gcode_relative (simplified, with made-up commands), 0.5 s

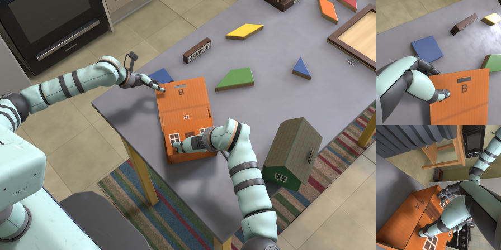R 436 13 124, 31 40 -86, -76 65 3, 71, tips 13 -2 105, 18 82 105, 4 81 105. L 542 256 75, 40 -82 -41, -43 -57 71, 19, tips 12 -23 104, 18 -55 106, 3 -55 105. Base. Camera 77 -411 1115, 34 41 -85, 69 -72 -7

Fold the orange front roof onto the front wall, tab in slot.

T1 G91 G1 X14.2 Y19.5 Z0.6 A-9.1 B6.8 C-0.6 S67.2
T1 M100 (index) -0.1 -1.0 0.3
T2 G91 G1 X-12.6 Y-24.5 Z40.9 A1.1 B1.7 C-2.2 S19.6
